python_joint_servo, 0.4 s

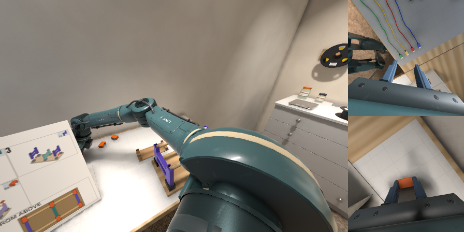R joints 90 25 -108 51 -71 52 -18, 682 -189 18, 33 26 -91, 62 -78 0, 34. L joints 134 74 -107 126 -65 103 -22, 319 301 227, 0 0 -100, 97 26 0, 45. Torso joints 312. Base. Head -60 29. Camera 75 -78 466, 44 -75 -49, -86 -50 0
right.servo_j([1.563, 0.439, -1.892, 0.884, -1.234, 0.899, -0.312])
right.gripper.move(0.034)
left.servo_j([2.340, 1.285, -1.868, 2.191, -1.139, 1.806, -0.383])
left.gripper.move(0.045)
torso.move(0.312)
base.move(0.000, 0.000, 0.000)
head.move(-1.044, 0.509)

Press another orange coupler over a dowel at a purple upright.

right.servo_j([1.705, 0.688, -1.929, 1.282, -1.303, 0.921, -0.218])
right.gripper.move(0.000)
head.move(-1.042, 0.509)
